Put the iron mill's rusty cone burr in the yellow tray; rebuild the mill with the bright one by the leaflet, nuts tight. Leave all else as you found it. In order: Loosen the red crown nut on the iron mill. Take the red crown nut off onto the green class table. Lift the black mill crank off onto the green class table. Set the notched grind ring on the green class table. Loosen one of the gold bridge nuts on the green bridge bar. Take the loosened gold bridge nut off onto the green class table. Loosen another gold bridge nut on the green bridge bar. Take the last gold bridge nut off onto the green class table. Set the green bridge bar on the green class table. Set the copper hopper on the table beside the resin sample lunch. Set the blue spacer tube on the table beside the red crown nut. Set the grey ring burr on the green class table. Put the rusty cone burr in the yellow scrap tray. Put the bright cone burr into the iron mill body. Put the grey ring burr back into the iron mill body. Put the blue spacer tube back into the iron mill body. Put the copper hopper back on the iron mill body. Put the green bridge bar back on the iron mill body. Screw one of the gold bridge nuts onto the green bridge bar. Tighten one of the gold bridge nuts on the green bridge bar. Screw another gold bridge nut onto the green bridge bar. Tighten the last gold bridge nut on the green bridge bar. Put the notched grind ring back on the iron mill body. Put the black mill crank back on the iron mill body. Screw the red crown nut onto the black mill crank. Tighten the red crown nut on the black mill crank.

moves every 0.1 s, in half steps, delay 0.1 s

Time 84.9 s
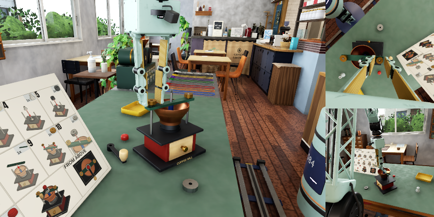C519 R494543398500600500411500454038e571369395

R500500500500582500500
R500500500500582500500
R500500500500582500500
R500500500500582500500
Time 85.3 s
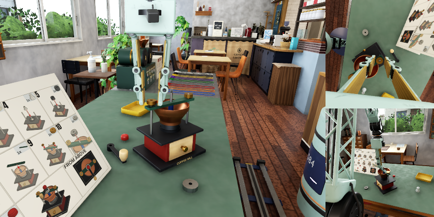C519 R494543398500600500401500514038e571369395

R500500500500582500500
R500500500500582500500
R500500500500582500500
R500500500500582500500
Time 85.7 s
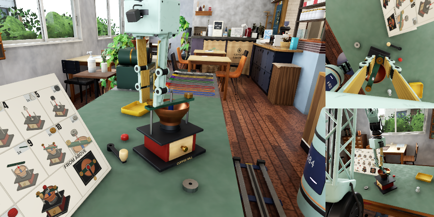C519 R494543398500600500428500570038e571369395

R500500500500584500500
R500500500500582500500
R500500500500582500500
R500500500500582500500
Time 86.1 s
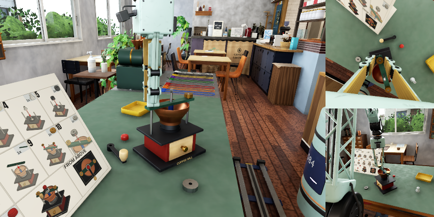C519 R494543398500600500483500599038e571369395

R500500500500558500500
R500500500500524500500
hold
R501500499500498500462
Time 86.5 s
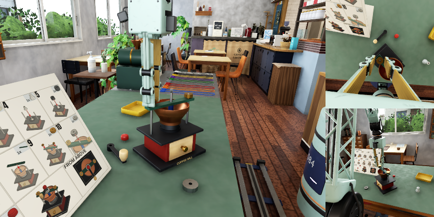C519 R494543398500600500525500597038e571369395

hold
hold
hold
R499500499
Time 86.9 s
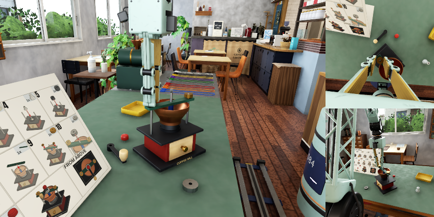C519 R495543398500600500524500597026e571369395

hold
hold
R499500499500476500500
R499500499500442500500
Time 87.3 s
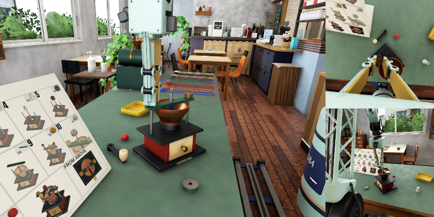C519 R495543398500600500523500597025e571369395

R499500499500420500500
R499500499500416500500
R499500499500416500500
R499500499500416500500
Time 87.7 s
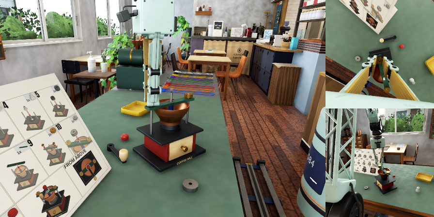C519 R495543398500600500466500594025e571369395

R499500499500416500500
R499500499500416500500
R499500499500416500500
R499500499500416500500
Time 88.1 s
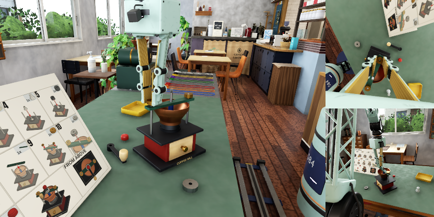C519 R495543398500600500417500556025e571369395

R499500499500416500500
R499500499500416500500
R500500497500416500500
R500500497500416500500
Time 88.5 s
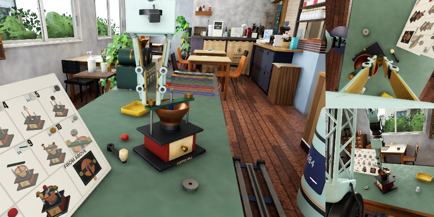C519 R495543398500600500400500496025e571369395

R499500499500416500500
R499500499500418500500
R499496499500442500500
R499490499500476500500
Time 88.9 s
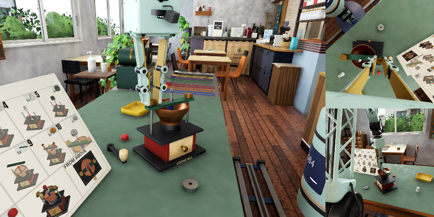C519 R495543398500600500420500440025e571369395

R499490499
hold
hold
R500488500
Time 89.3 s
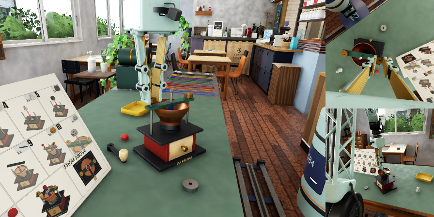C519 R495542398500600501423501436025e572368395

R499474499499502501500
R500464497499520501500
R500464494500542500500
R497480486499558499500
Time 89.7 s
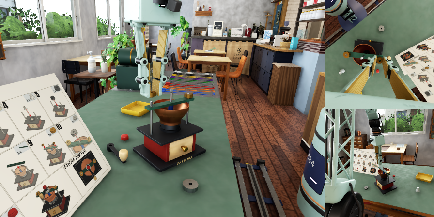C519 R494536398499600500417499445025e575366395

R494502475499568499500
R491530463500572500500
R492546456500572500500
R489556454500572500500
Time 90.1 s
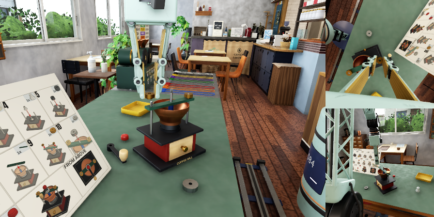C519 R493539391500600500400500493025e574367392

R490556455499572501500
R492556454499572501500
R492554454497572503500
R489554454497574503500
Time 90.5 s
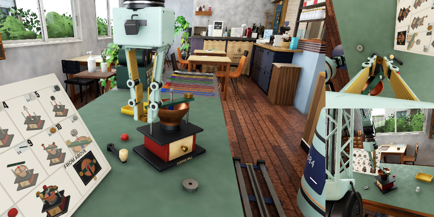C519 R491551381501600501411500546025e564373386

R490554455499574501500
R490556455499574501500
R491558458499572501500
R493560463497572503500
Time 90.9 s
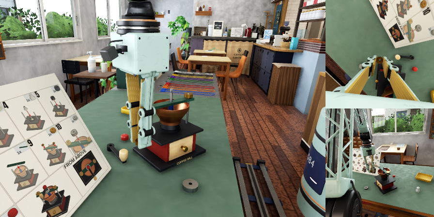C519 R489563372501600501449500586025e554379380

R494560469497572503500
R495562476499572501500
R497564483499572501500
R500560492499562501500
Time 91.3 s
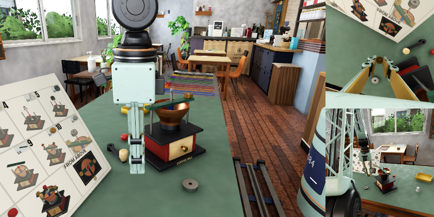C519 R487577365501600501502499600025e545388375

R500550497499546501500
R500536500499526501500
R500524500
R500512500
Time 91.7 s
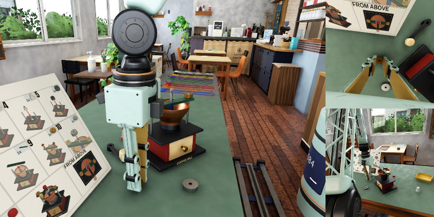C519 R487587365501600500531500595025e537395373

hold
hold
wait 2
R500500500500500500520
hold
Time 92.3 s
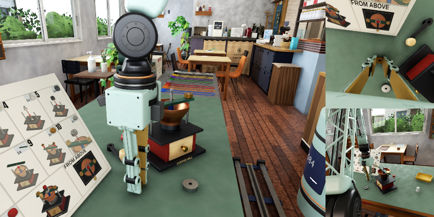C519 R487588365500600500530500595025e536396373

hold
hold
hold
hold
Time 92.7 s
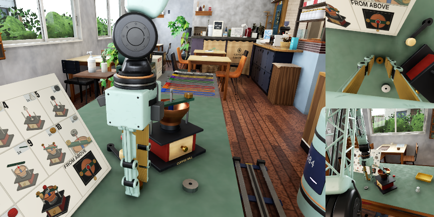C519 R487588365500600500530500595045e536396373

R500492500
R500476500
R500460500500508500500
R500450500500520500500
R503436503500538500500
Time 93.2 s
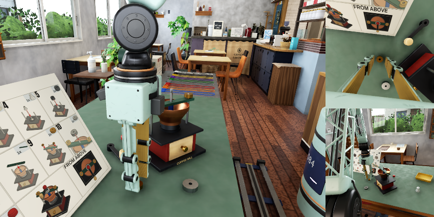C519 R487583365500600500533500595045e539393373

R507416510500556500500
R512402520500570500500
R518402528500576497500
R525410540500578497500
